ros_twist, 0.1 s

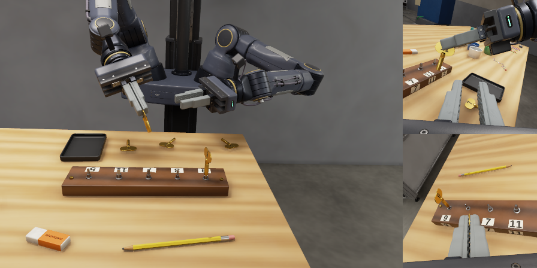R 730 -40 136, 70 50 -51, 40 -87 -30, 1. L 624 40 121, 50 -86 -10, -84 -50 19, 19. Camera 1334 72 356, -91 2 -41, 0 100 7

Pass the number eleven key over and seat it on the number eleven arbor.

right_twist: {linear: {x: 0.107, y: -0.034, z: -0.023}, angular: {x: -0.48, y: -0.04, z: -0.48}}
right_gripper: {position: 0.000}
left_twist: {linear: {x: 0.017, y: -0.002, z: 0.000}, angular: {x: -0.14, y: 0.20, z: -0.11}}
left_gripper: {position: 0.019}
